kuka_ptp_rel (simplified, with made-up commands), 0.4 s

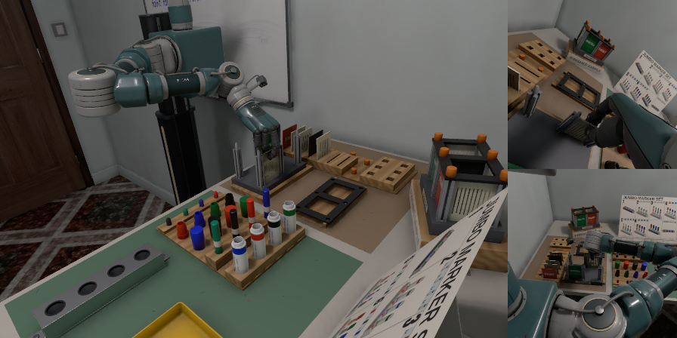R joints 89 53 -95 125 44 -77 83, 517 -117 110, 8 1 -100, 100 -5 8, 0, tips 15 39 124, 23 53 126, 6 54 125, -10 42 57, -22 42 51. Torso joints 650. Base. Camera 1071 -715 490, -64 62 -46, 72 69 -8

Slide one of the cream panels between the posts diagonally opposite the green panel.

PTP_REL {A1 0.57, A2 0.14, A3 0.52, A4 0.16, A5 0.90, A6 -0.41, A7 -0.44}
GRIP(5.9)
SET_thumb({thumb_x -0.2, thumb_y -5.1, thumb_z 0.4})
SET_index({index_x 0.2, index_y 6.2, index_z 0.3})
SET_middle({middle_x 0.1, middle_y 5.1, middle_z 0.2})
